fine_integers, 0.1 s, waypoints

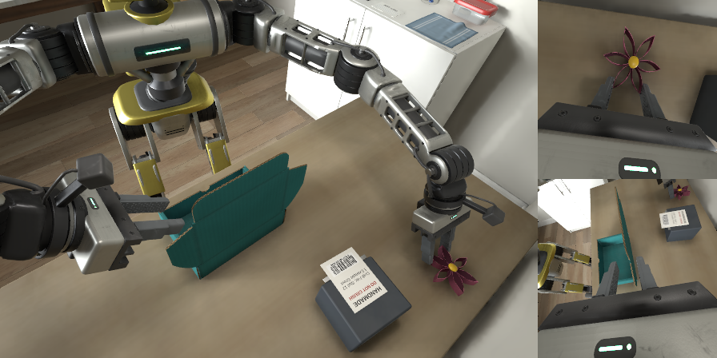R 530 -98 259, -18 74 -64, 97 23 0, 32. L 679 389 33, 41 5 -91, 10 -99 0, 46. Base. Camera 793 -90 642, -54 30 -78, 42 90 6
53028,-9754,25864,-14695,-18573,-6826,3207,67878,38895,3280,-30443,-1576,-6487,4574,0,0,0

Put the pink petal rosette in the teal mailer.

53010,-9753,25880,-14695,-18575,-6828,3207,66885,38310,6446,-30426,-1579,-6496,4303,-12,0,2
